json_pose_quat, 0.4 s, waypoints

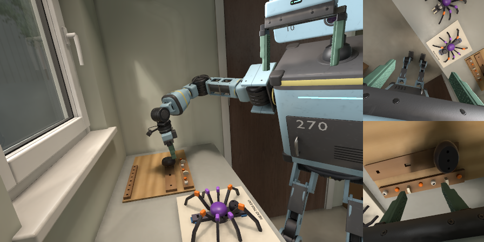R 296 -596 881, -12 12 -99, -66 -75 -1, 70. L 431 -33 1272, 0 0 -100, 0 -100 0, 110. Base. Camera 888 70 1290, -69 -68 -27, -67 73 -12
{"right": {"position": [0.296, -0.596, 0.881], "rotation": [0.033, -0.932, 0.352, 0.079], "gripper": 0.070}, "left": {"position": [0.431, -0.033, 1.272], "rotation": [0.000, -1.000, -0.001, 0.000], "gripper": 0.110}, "base": [0.000, 0.000, 0.000]}

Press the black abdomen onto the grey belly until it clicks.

{"right": {"position": [0.279, -0.665, 0.856], "rotation": [0.041, -0.929, 0.349, 0.116]}}
